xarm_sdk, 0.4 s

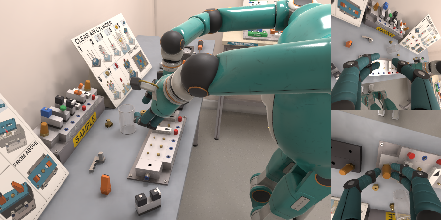R 464 56 913, 2 0 -100, -27 96 -1, 22, tips 0 -20 145, 12 19 146, -12 19 146. L 463 361 1087, 59 -49 -65, -2 -81 59, 26, tips 0 22 145, 12 -21 146, -12 -20 146. Base. Camera 292 911 1438, 18 -83 -53, -98 -21 0
right.set_servo_cartesian([464.2, 56.2, 912.9, -179.5, 1.3, -164.5])
right.set_gripper_position(146)
right.move_thumb(0.0, -19.7, 145.1)
right.move_index(11.5, 19.0, 146.2)
right.move_middle(-11.5, 19.1, 146.5)
left.set_servo_cartesian([463.2, 361.5, 1087.1, 137.4, -28.8, 22.4])
left.set_gripper_position(172)
left.move_thumb(0.0, 22.1, 145.2)
left.move_index(11.5, -20.8, 146.4)
left.move_middle(-11.5, -20.4, 146.1)
base.move(0.0, 0.0, 0.0)

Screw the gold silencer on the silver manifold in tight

right.set_servo_cartesian([466.0, 58.1, 913.0, -178.4, 0.3, -115.4])
right.move_thumb(0.0, -19.2, 144.7)
right.move_index(11.5, 18.3, 146.4)
right.move_middle(-11.5, 19.2, 146.4)
left.set_servo_cartesian([463.2, 361.5, 1087.3, 137.4, -28.8, 22.4])
left.move_thumb(0.0, 21.6, 145.3)
left.move_index(11.5, -20.4, 146.3)
left.move_middle(-11.5, -20.5, 146.1)
base.move(0.1, -0.1, 0.0)
